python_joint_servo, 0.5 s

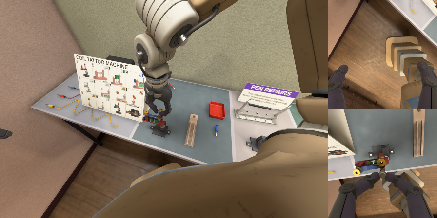R joints 135 6 -119 115 -51 30 -21, 318 -102 1010, 0 0 -100, -78 -62 0, 6, tips 0 -11 146, 0 11 146. L joints 163 38 -124 118 -82 54 -113, 283 300 1165, 0 0 -100, 0 -100 0, 126, tips 0 75 146, 0 -74 147. Torso joints 497. Base. Camera 88 -26 1357, 55 -23 -81, -38 -92 0
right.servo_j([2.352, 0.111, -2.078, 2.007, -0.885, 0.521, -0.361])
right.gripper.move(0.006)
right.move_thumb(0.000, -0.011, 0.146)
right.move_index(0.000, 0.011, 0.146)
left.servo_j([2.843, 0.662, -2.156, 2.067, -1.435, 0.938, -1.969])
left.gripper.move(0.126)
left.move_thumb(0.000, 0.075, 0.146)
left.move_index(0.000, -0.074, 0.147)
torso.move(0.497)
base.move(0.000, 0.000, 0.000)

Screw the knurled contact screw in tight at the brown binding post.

right.servo_j([2.356, 0.113, -2.080, 2.006, -0.888, 0.523, -0.364])
right.gripper.move(0.018)
right.move_thumb(0.000, -0.018, 0.145)
right.move_index(0.000, 0.018, 0.146)
left.servo_j([2.844, 0.665, -2.157, 2.069, -1.435, 0.937, -1.970])
